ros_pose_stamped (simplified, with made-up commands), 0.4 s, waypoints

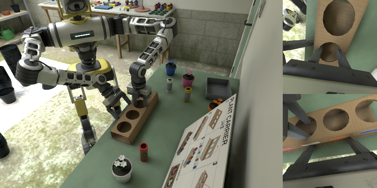R 415 103 19, 47 43 -77, 68 -73 0, 110. L 421 183 44, 1 1 -100, 73 68 1, 46. Base. Camera 1078 -55 664, -74 28 -62, 38 93 -3
right_pose: {position: {x: 0.4152, y: 0.1030, z: 0.0187}, orientation: {x: -0.876, y: -0.342, z: -0.317, w: 0.124}}
right_gripper: {position: 0.1100}
left_pose: {position: {x: 0.4213, y: 0.1831, z: 0.0435}, orientation: {x: 0.399, y: 0.917, z: 0.006, w: 0.003}}
left_gripper: {position: 0.0461}
base: {forward: 0.0000, left: 0.0000, turn_left: 0.000}

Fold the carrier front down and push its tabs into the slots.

right_pose: {position: {x: 0.4178, y: 0.1028, z: 0.0226}, orientation: {x: -0.877, y: -0.335, z: -0.321, w: 0.124}}
left_pose: {position: {x: 0.4200, y: 0.1826, z: 0.0446}, orientation: {x: 0.399, y: 0.916, z: -0.035, w: -0.017}}
left_gripper: {position: 0.0517}
